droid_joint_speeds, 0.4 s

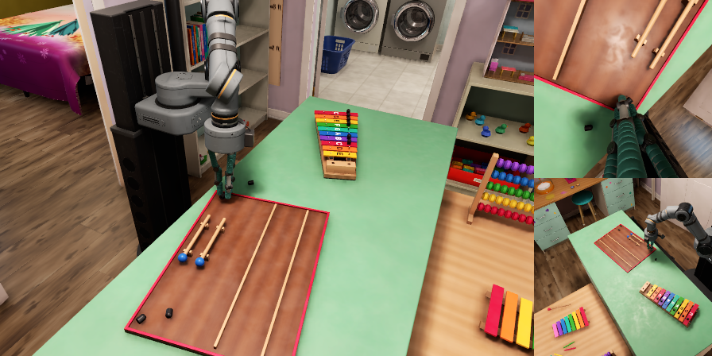R joints -25 81 31 99 -17 55 -62, 414 -266 39, 0 -7 -100, -12 -99 7, 15. Torso joints 698. Base. Camera 877 -945 665, -36 73 -58, 89 46 2

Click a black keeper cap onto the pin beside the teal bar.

[-0.08, 0.06, -0.24, 0.23, 0.61, 0.25, -0.27, 0.94, 0.000, 0.000, 0.000, 0.000]
